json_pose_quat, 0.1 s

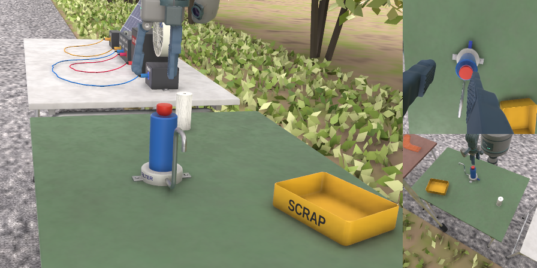R 553 138 1029, -1 0 -100, 100 5 -1, 54. Camera 477 -971 1250, 13 94 -30, 99 -12 6
{"arm": {"position": [0.553, 0.138, 1.029], "rotation": [0.005, -0.688, -0.726, 0.003], "gripper": 0.054}}

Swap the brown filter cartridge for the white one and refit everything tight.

{"arm": {"position": [0.573, 0.124, 1.028], "rotation": [0.002, -0.719, -0.695, 0.005]}}
